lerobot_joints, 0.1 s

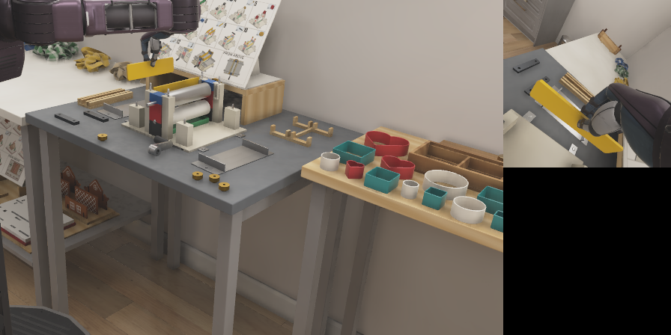R joints 93 44 -98 79 120 -58 -49, 556 -142 990, 0 -1 -100, 27 96 -1, 0, tips 13 33 104, 19 45 106, 6 45 105, -8 35 48, -18 35 43. Torso joints 672. Base. Camera -897 -998 1415, 86 30 -40, 37 -93 8
{"j1.pos": 93.3, "j2.pos": 44.5, "j3.pos": -98.4, "j4.pos": 79.0, "j5.pos": 120.3, "j6.pos": -57.9, "j7.pos": -49.4, "grip.pos": 0, "thumb_x.pos": 12.7, "thumb_y.pos": 32.9, "thumb_z.pos": 104.4, "index_x.pos": 19.2, "index_y.pos": 45.1, "index_z.pos": 106.0, "middle_x.pos": 6.5, "middle_y.pos": 45.4, "middle_z.pos": 105.2, "ring_x.pos": -8.0, "ring_y.pos": 34.8, "ring_z.pos": 47.8, "little_x.pos": -18.3, "little_y.pos": 35.2, "little_z.pos": 43.1, "t1.pos": 672.1, "forward.pos": 0.0, "left.pos": 0.0, "turn_left.pos": 0.0}

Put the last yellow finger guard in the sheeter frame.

{"j1.pos": 95.1, "j2.pos": 51.1, "j3.pos": -97.0, "j4.pos": 79.4, "j5.pos": 122.4, "j6.pos": -63.8, "j7.pos": -53.8, "grip.pos": 0, "thumb_x.pos": 14.7, "thumb_y.pos": 51.4, "thumb_z.pos": 97.2, "index_x.pos": 17.1, "index_y.pos": 34.3, "index_z.pos": 101.7, "middle_x.pos": 4.9, "middle_y.pos": 36.6, "middle_z.pos": 100.7, "ring_x.pos": -9.0, "ring_y.pos": 35.8, "ring_z.pos": 46.8, "little_x.pos": -18.0, "little_y.pos": 35.3, "little_z.pos": 42.9, "t1.pos": 672.0, "forward.pos": 0.0, "left.pos": -0.1, "turn_left.pos": 0.0}
